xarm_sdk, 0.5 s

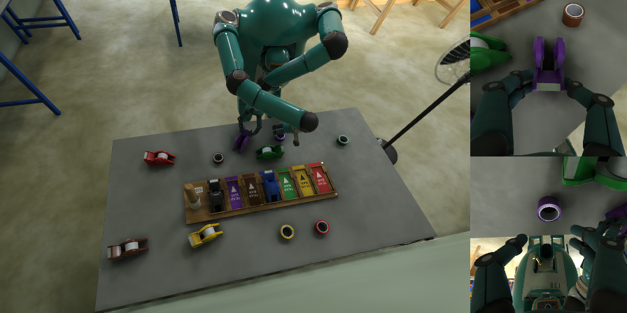R 446 -29 90, -53 0 -85, 1 -100 0, 67, tips 0 -43 145, 12 42 147, -12 42 147. L 395 -194 41, 53 -42 -74, -62 -78 0, 38, tips 0 28 145, 12 -28 146, -12 -28 146. Base. Camera 997 -389 879, -49 12 -87, 19 98 3
right.set_servo_cartesian([446.1, -28.8, 89.8, -179.7, 32.2, 0.7])
right.set_gripper_position(453)
right.move_thumb(0.0, -42.6, 145.2)
right.move_index(11.5, 41.8, 146.8)
right.move_middle(-11.5, 41.7, 146.8)
left.set_servo_cartesian([395.1, -193.8, 41.2, -179.9, -42.6, -38.5])
left.set_gripper_position(258)
left.move_thumb(0.0, 27.7, 144.7)
left.move_index(11.5, -27.8, 146.0)
left.move_middle(-11.5, -27.6, 146.2)
base.move(0.0, 0.0, 0.0)

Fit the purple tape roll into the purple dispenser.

right.set_servo_cartesian([443.7, -30.4, 62.4, -179.6, 32.2, 0.7])
right.set_gripper_position(457)
right.move_thumb(0.0, -42.8, 145.2)
right.move_middle(-11.5, 42.2, 146.9)
left.set_servo_cartesian([395.2, -194.0, 40.6, -179.9, -42.5, -38.4])
left.set_gripper_position(160)
left.move_thumb(0.0, 3.3, 135.9)
left.move_index(11.5, -8.0, 140.1)
left.move_middle(-11.5, -7.8, 140.4)
base.move(0.1, 0.0, 0.0)
